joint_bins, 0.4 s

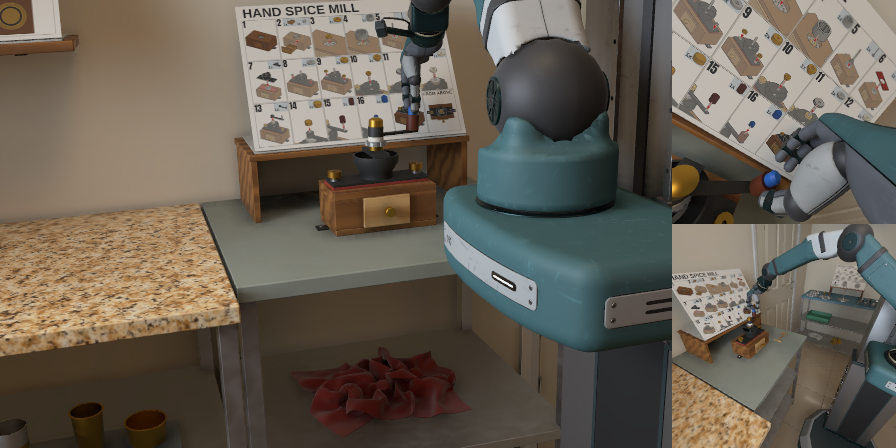R joints 100 45 69 29 3, -53 -712 1050, 3 -1 -100, -21 -98 1, 37, tips 15 20 124, 22 73 125, 4 71 125. Torso joints 672. Base. Camera 468 748 1273, -23 -93 -28, -97 25 -5

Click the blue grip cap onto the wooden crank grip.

128 128 129 126 127 90 128 129 128 128 128 128 128 128 128 128 128 128 128
